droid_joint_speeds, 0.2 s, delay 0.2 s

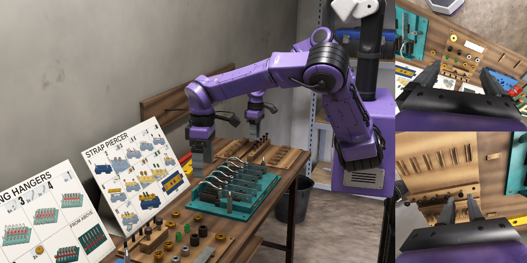R joints 158 40 -12 106 -28 -56 29, 441 -451 100, 0 0 -100, 20 98 0, 30. L joints 163 29 14 103 -10 -82 44, 479 284 261, 0 0 -100, 0 100 0, 94. Torso joints 719. Base. Camera 177 1411 759, 26 -91 -32, -96 -26 -2

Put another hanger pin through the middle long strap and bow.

[-0.14, 0.03, 0.03, -0.02, -0.07, 0.12, -0.01, 0.68, -0.01, 0.00, 0.00, -0.01, 0.00, 0.00, 0.00, 0.00, 0.000, 0.000, 0.000, 0.00]
